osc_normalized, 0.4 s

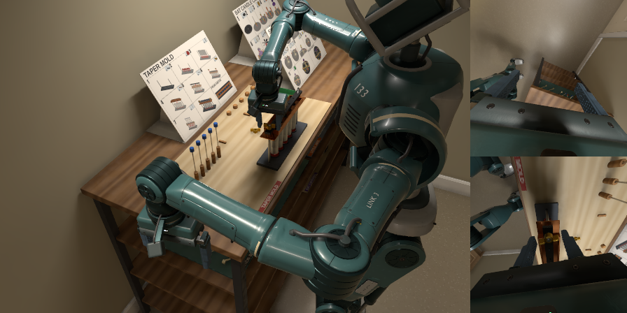R 362 -113 1042, -2 -19 -98, 100 -9 0, 50. L 451 449 1108, 0 0 -100, 100 -8 0, 110. Base. Camera 202 854 1742, 21 -73 -65, -97 -23 -5

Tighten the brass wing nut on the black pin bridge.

[-0.001, -0.013, 0.032, 0.173, -0.014, -0.005, 0.09, 0.000, 0.000, 0.000, 0.000, 0.000, 0.000, -1.00, 0.000, 0.000, 0.000]
